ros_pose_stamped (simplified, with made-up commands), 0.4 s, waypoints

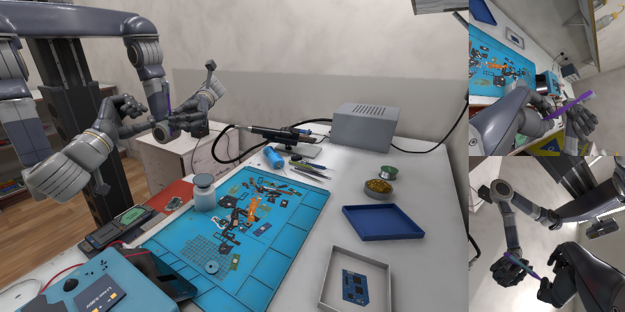R 411 -37 1009, 35 93 14, -90 28 34, 14, tips 17 27 107, 17 67 108, 6 43 74, -10 40 66, -21 39 60. L 415 16 976, -30 -95 -3, -89 26 37, 6, tips 15 -35 125, 24 -56 126, 6 -56 126, -10 -43 56, -22 -42 51. Base. Camera 881 -358 1149, -52 73 -45, 82 57 -4
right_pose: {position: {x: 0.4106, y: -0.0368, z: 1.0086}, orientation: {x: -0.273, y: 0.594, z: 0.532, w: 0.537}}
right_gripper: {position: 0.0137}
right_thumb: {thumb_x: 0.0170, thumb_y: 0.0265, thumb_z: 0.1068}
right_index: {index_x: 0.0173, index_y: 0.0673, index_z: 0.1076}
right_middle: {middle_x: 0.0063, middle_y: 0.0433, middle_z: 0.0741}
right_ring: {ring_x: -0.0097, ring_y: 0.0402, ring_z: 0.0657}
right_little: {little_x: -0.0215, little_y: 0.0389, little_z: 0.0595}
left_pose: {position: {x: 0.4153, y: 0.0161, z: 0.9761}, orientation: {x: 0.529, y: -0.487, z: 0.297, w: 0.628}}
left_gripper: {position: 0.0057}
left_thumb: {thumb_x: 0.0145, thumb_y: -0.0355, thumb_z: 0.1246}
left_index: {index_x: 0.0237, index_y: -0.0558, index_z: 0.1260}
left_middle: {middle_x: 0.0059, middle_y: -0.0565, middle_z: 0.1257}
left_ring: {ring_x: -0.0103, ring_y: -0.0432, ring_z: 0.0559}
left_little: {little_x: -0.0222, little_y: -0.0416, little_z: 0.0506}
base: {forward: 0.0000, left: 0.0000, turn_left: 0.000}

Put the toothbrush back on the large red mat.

right_pose: {position: {x: 0.4108, y: -0.0374, z: 1.0091}, orientation: {x: -0.273, y: 0.595, z: 0.532, w: 0.538}}
right_index: {index_x: 0.0166, index_y: 0.0672, index_z: 0.1078}
right_middle: {middle_x: 0.0063, middle_y: 0.0433, middle_z: 0.0742}
right_ring: {ring_x: -0.0098, ring_y: 0.0402, ring_z: 0.0658}
right_little: {little_x: -0.0213, little_y: 0.0389, little_z: 0.0596}
left_pose: {position: {x: 0.4172, y: 0.0125, z: 0.9823}, orientation: {x: 0.500, y: -0.473, z: 0.314, w: 0.654}}
left_gripper: {position: 0.0000}
left_thumb: {thumb_x: 0.0179, thumb_y: -0.0555, thumb_z: 0.1175}
left_index: {index_x: 0.0216, index_y: -0.0454, index_z: 0.1220}
left_middle: {middle_x: 0.0054, middle_y: -0.0481, middle_z: 0.1216}
left_ring: {ring_x: -0.0106, ring_y: -0.0426, ring_z: 0.0566}
left_little: {little_x: -0.0219, little_y: -0.0416, little_z: 0.0505}
base: {forward: 0.0001, left: 0.0000, turn_left: 0.000}
